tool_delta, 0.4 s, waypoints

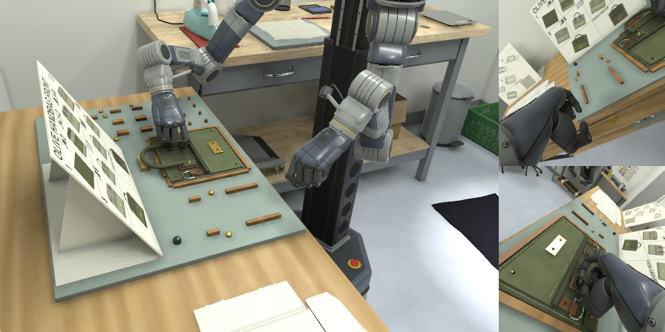R -171 616 1032, 0 100 0, 41 1 -91, 0, tips 9 39 106, 25 60 108, 6 45 70, -10 41 62, -22 41 56. L 149 565 792, 0 100 0, 87 0 49, 10, tips 18 -29 107, 17 -65 108, 7 -43 74, -10 -40 66, -21 -39 60. Base. Camera 640, 2 55 84, 100 -4 0

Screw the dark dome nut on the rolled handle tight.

R501499500500500500500t510506495i495493496m500500500r500500500l500500500 L500500500500500500501t500500500i500500500m500500500r500500500l500500500 B500500500
